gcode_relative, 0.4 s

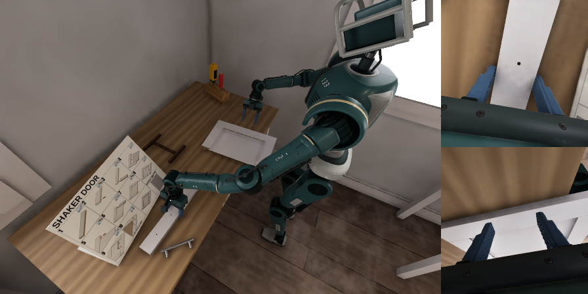R 432 -107 867, -3 42 -91, -100 -8 0, 67. L 494 563 820, 0 17 -98, 100 0 0, 58. Base. Camera 137 825 1719, 30 -58 -75, -88 -48 2

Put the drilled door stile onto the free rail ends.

T2 G91 G1 X0.0 Y0.1 Z16.0 A0.0 B0.0 C0.0 S46.6
